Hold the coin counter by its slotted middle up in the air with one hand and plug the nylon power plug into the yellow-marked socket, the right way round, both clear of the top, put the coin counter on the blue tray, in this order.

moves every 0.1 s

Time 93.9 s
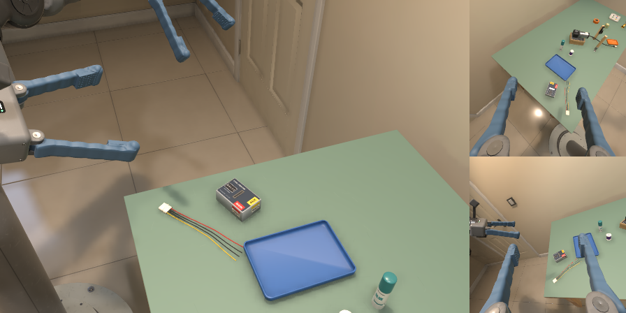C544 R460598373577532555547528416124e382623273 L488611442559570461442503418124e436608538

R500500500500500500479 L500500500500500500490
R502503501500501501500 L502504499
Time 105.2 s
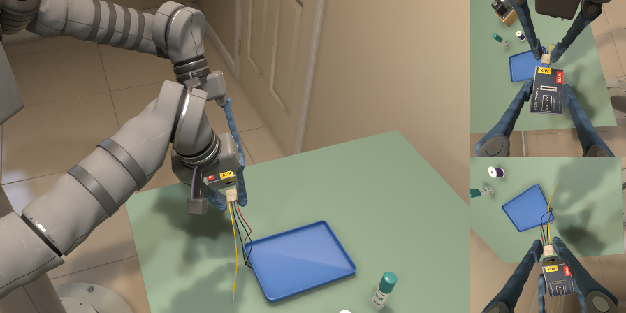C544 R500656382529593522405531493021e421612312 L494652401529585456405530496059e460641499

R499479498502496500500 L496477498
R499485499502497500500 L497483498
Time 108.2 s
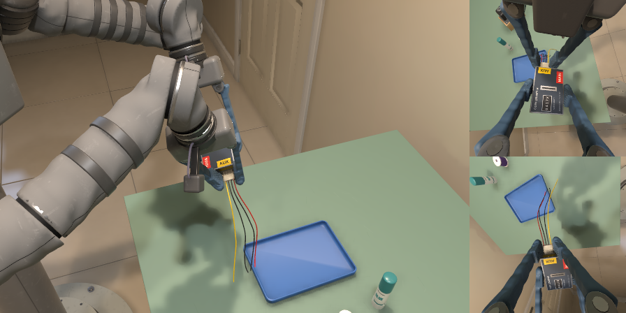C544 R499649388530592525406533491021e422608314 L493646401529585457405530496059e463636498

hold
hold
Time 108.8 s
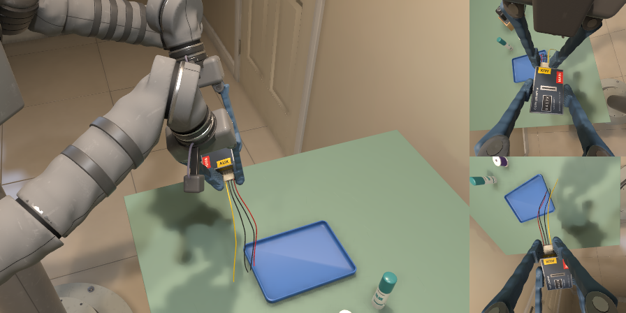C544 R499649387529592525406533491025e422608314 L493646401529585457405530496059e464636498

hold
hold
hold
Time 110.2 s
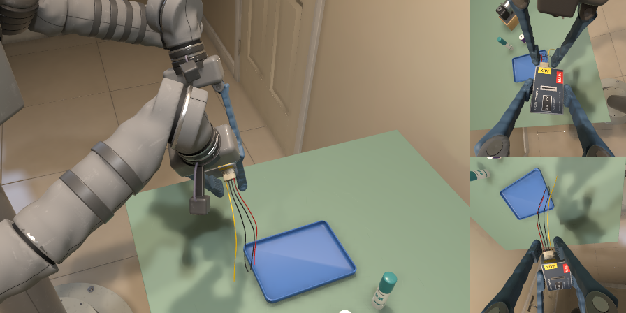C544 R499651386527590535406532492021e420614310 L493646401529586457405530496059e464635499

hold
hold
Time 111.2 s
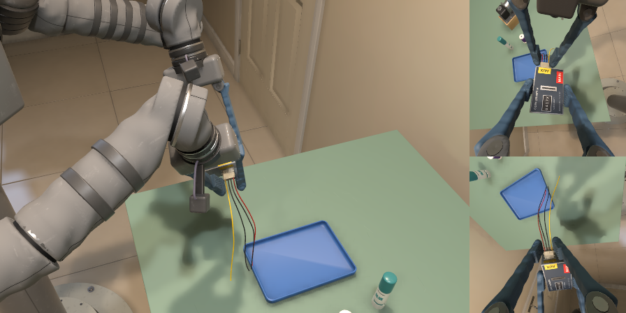C544 R499650386527590534406532492020e420613311 L493645402529586457405530496059e464635499

R497498511
R497497513
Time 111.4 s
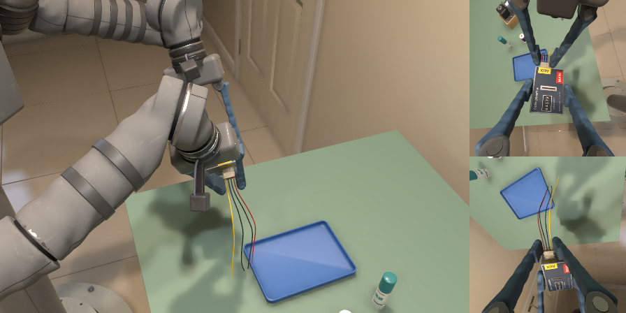C544 R499650387527590534406532492020e421613311 L493645402529586458405530495059e464635499

R496497514
R496496515
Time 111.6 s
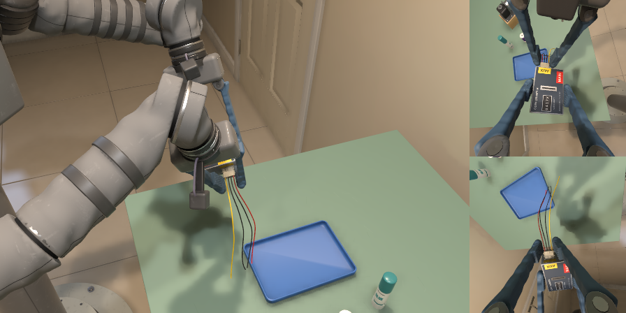C544 R499650387527590534406532492020e421613312 L493645402529586458405530495059e464635499

R495496517
R495496518
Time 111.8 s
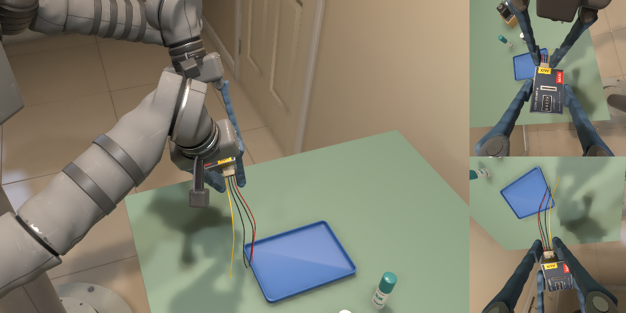C544 R499650388528590533406532492020e421613312 L493645403529586458405530495059e464634500

R495496519
R494495520
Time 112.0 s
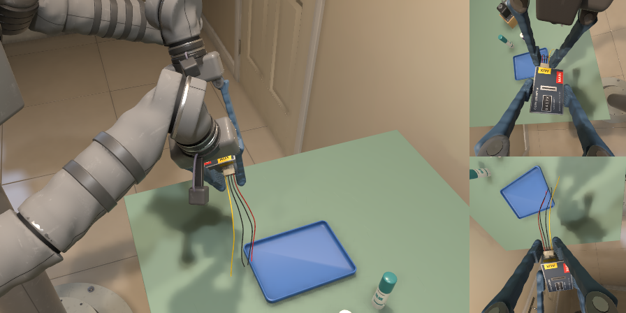C544 R499650389528590533406532492020e421612313 L493645403529586458405530495059e464634500

R494495521
R494495521
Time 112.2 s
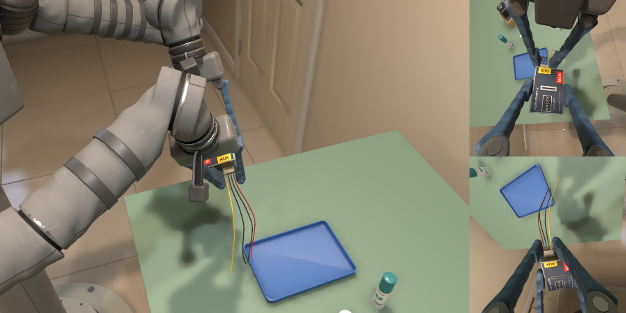C544 R499650390528590533406532492021e422612313 L493645403529586458405530495059e464634500

R500500499500500500500 L500500500500500500500
R499500497502499500500
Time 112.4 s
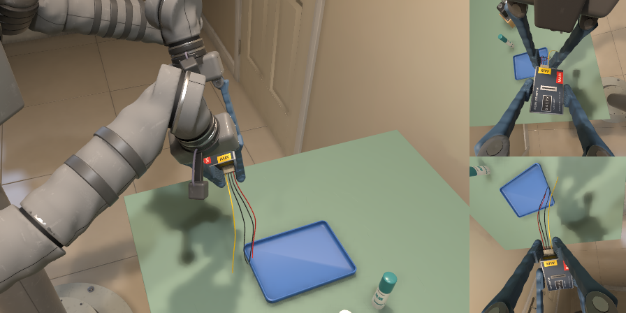C544 R499650390528590533406532492020e422612314 L493645403529586459405530495059e464634500

hold
hold
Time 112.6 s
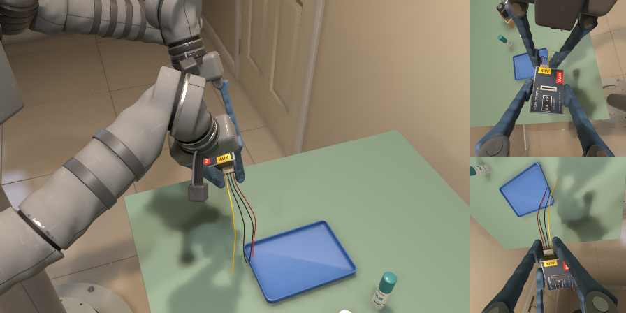C544 R499650390528590534406532492020e421612313 L493645403529586458405530496059e464634500

hold
hold
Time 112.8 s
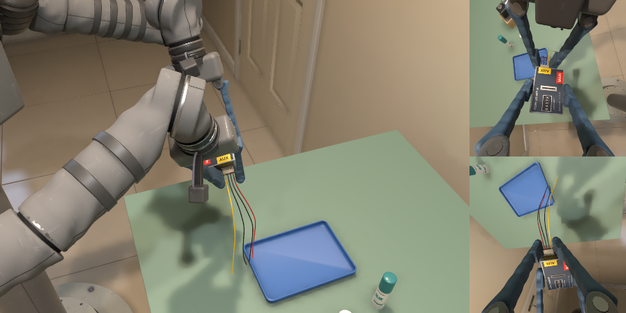C544 R499650390528590534406532492020e421612313 L493645403529586458405530496059e464634500

R499500497501499501500
R499501496
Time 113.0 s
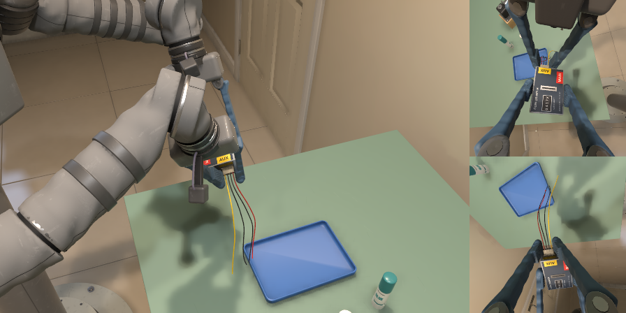C544 R499650390527590535406532492020e421613313 L493645403529586458405530496059e464634500

hold
R500501496500499500500
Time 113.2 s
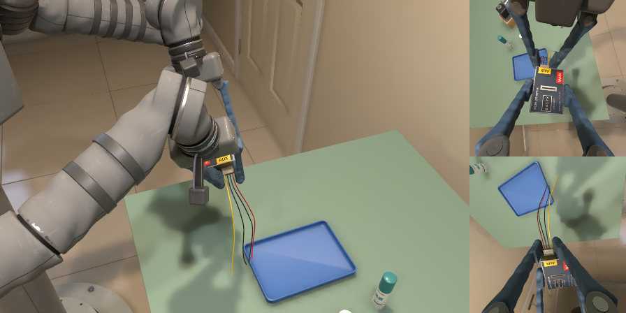C544 R499650389527590536405532492020e421613312 L493645403529586458405530496059e464634500

L501499502
hold
hold
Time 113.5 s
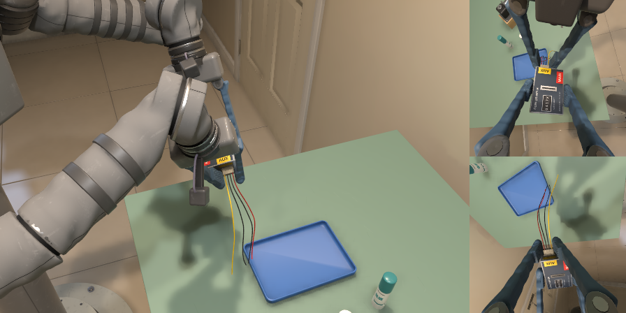C544 R499650389527589536406532491020e421613312 L493645403529586458405530495059e464634500

R500500500500500500500
hold
hold
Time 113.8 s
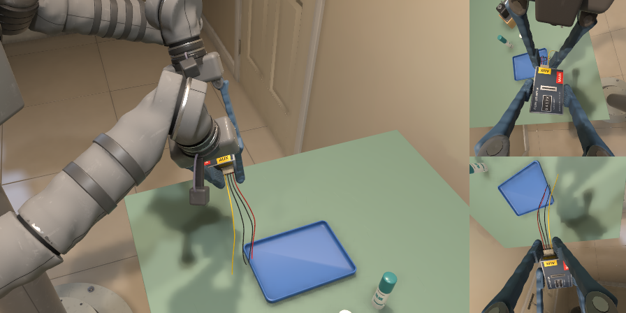C544 R499650390527589536406532492020e421613312 L493645403529586458405530496059e464634500

hold
hold
R500500500
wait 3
R500500499500500500519
hold
hold
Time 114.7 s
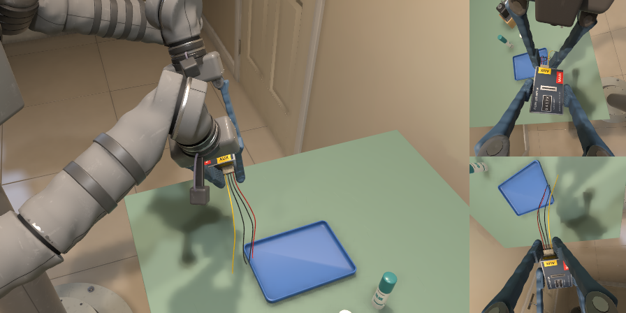C544 R499650390527589536406532492020e421613313 L493645403529586458405530496059e464634500

hold
hold
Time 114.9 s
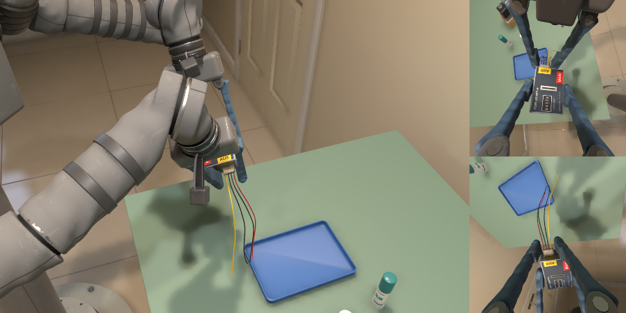C544 R499650390527589536406532492027e421613312 L493645403529586458405530495059e464634500

hold
hold
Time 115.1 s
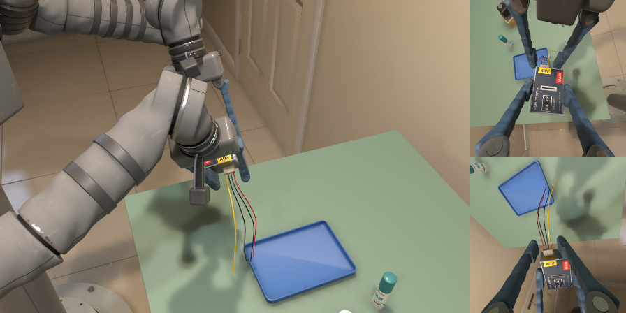C544 R499650390527589536406532492039e421613312 L493645403529586458405530495059e464634500

R499498497
R498496492499500500505
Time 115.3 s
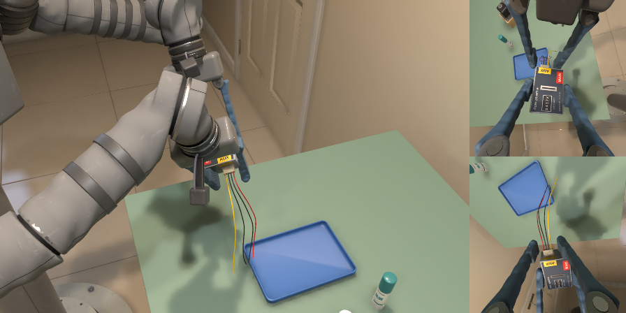C544 R499650389527589536406532492039e421613312 L493645403529586458405530495059e464634500

R494492488
R489488486500500500512
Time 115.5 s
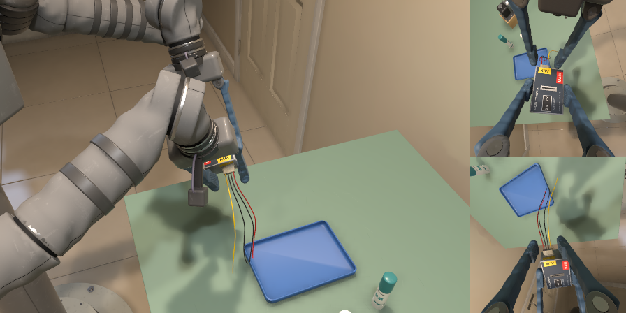C544 R498649388527590535406532491039e420612311 L493645403529586458405530495059e464634500

R479484485 L504500497499498500500
R469481484500499500518 L509499494498494500500
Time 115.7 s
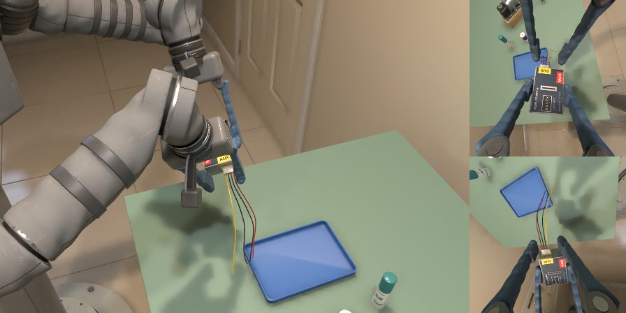C544 R496646385527589536406532492048e419611307 L494645403529586458405530495059e464634500

R456481485 L517499488497489499500
R445483486 L526499483496483499500
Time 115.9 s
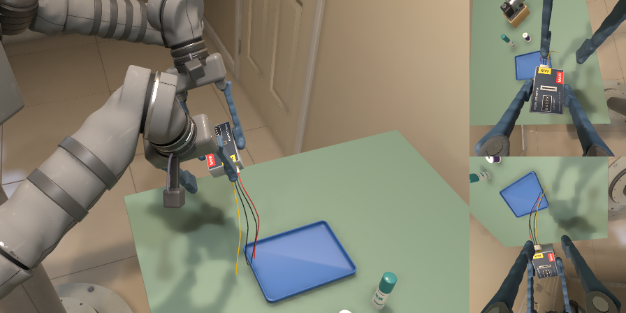C544 R489643383528589536406533491057e416610302 L496645401531585459405530490059e464634498

R436486489500500501500 L536500477494476498500
R433489490 L543501473492470498500e511510461
